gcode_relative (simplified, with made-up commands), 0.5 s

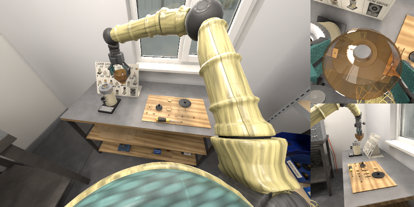R 850 42 293, 0 0 -100, -41 -91 0, 106. Camera 129 -22 666, 69 -18 -70, -26 -97 0

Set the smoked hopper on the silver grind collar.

G91 G1 X23.2 Y113.0 Z1.6 A0.2 B-0.3 C-0.5 S102.0
